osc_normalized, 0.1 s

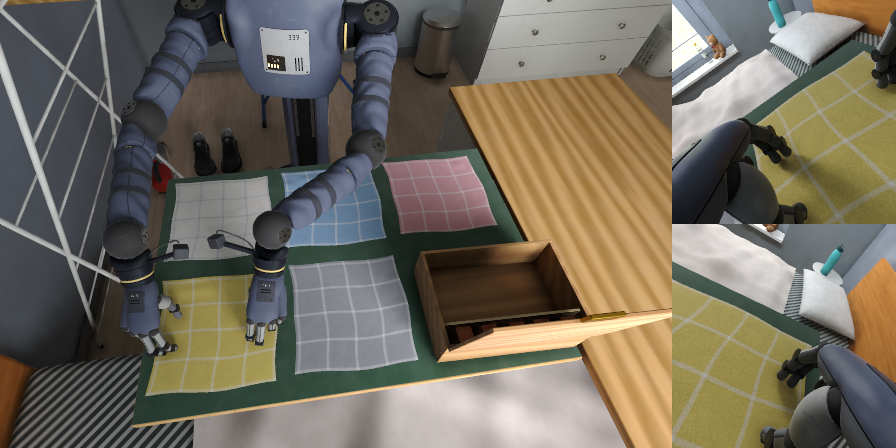R 783 -145 17, -3 16 -99, 100 8 -2, 53, tips 15 13 124, 24 81 125, 6 81 125, -10 40 66, -22 39 60. L 745 27 17, 1 -17 -99, -99 -11 1, 54, tips 15 -12 124, 24 -81 126, 6 -81 125, -10 -41 66, -21 -39 59. Base. Camera 1029 220 799, -57 -5 -82, -10 100 0

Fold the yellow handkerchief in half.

[0.000, 0.001, -0.003, -0.002, -0.039, -0.008, -0.14, 0.000, 0.000, 0.000, 0.000, 0.000, 0.000, 0.000, 0.000, 0.000, 0.000, 0.000, 0.000, 0.000, 0.000, 0.000, 0.001, 0.001, -0.004, 0.006, -0.037, 0.008, -0.15, 0.000, 0.000, 0.000, 0.000, 0.000, 0.000, 0.006, -0.002, -0.004, 0.000, 0.000, 0.000, 0.000, 0.000, 0.000, 0.000, 0.000, 0.000]
